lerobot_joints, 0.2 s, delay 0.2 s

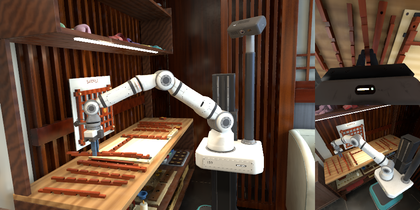R joints 53 48 65 0 67 25, 470 -540 72, 0 0 -100, -98 -21 0, 13. Torso joints 401. Base. Camera 1335 142 455, -92 -37 -15, -37 93 -5
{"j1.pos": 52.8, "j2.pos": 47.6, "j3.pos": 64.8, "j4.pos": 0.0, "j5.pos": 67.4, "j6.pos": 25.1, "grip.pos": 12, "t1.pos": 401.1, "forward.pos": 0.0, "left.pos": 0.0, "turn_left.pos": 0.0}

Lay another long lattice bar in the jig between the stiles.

{"j1.pos": 57.1, "j2.pos": 41.6, "j3.pos": 75.4, "j4.pos": -0.2, "j5.pos": 62.9, "j6.pos": 3.2, "grip.pos": 0, "t1.pos": 401.1, "forward.pos": -0.2, "left.pos": 0.0, "turn_left.pos": 0.0}
